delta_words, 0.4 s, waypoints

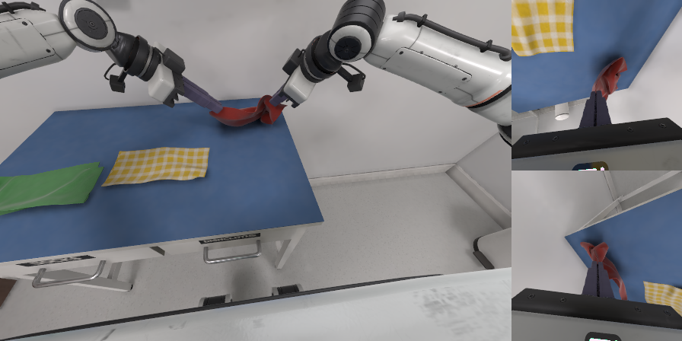R 57 262 464, -33 74 58, -49 39 -78, 2. L -108 262 431, 58 73 35, -31 -20 93, 2. Base. Head -7 52. Camera 1149, 0 78 62, 100 0 0

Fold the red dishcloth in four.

R right 11 up 42 near 21 tipaway 3 ccw 10 tipright 10 open 2 L left 6 up 41 near 16 tipaway 4 cw 5 tipleft 2 open 2 B500500500 E501500
